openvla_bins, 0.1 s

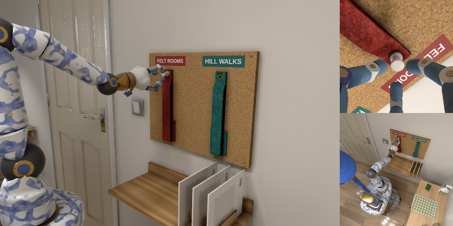R -43 -154 1020, 65 -23 72, -23 -97 -10, 29, tips 0 -22 146, 20 11 145, -19 11 146. Base. Camera 554, 0 -98 -21

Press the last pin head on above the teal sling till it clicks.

128 136 123 130 133 135 48 128 124 130 134 132 132 122 132 132 128 128 128
